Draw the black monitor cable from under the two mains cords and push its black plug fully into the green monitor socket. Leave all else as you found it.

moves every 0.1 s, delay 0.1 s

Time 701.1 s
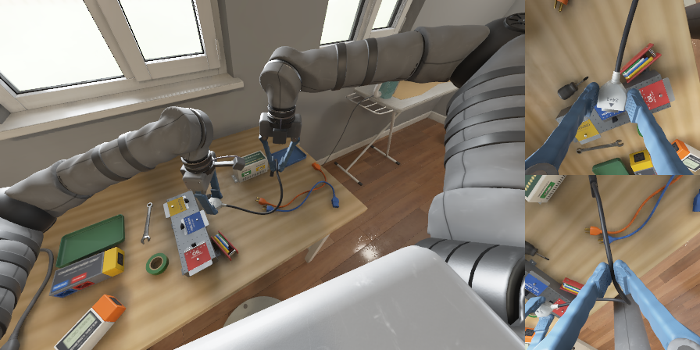C548 R509596343501600498600499492005e591518333 L462612321500600499490499400038e389567286

R503531496502501501500 L501522510501509500500e508527498
R509535493 L506524510500508500500e513528499
R513537490 L509526510500507500500e515529500
R515539488 L509527508500507500500e515528498
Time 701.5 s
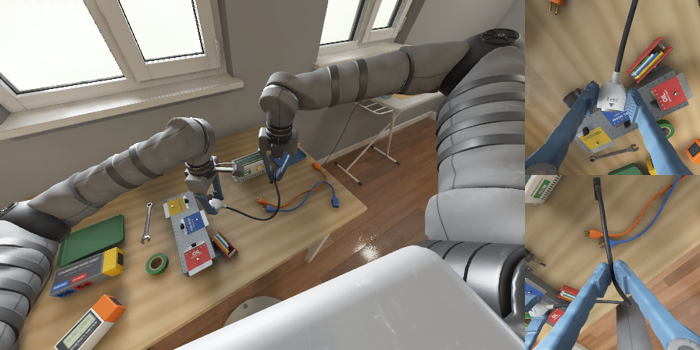C548 R509607342500600500600500491005e590523335 L461620324500600499480499402038e391576284

R516539486 L508527507501506500500
R517539484 L507526505501505500500
R517539483 L506526504501504500500
R517539482 L506526503500504500500
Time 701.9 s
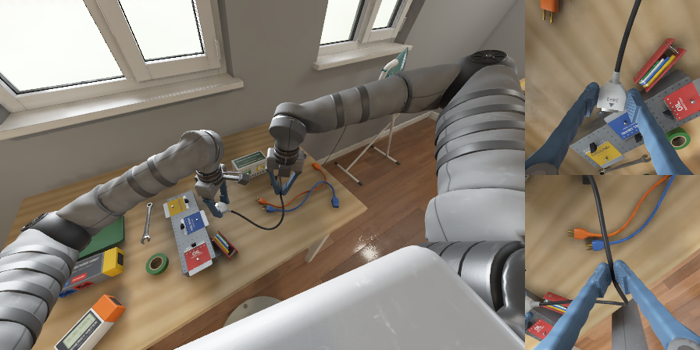C548 R515620337500600500600500491005e594530335 L464629327500600500473500404038e396585284

R516539482 L505526503500504500500e511527491
R514537484 L503526502
R512535485 L502525502
R511534486 L502525501501501500500
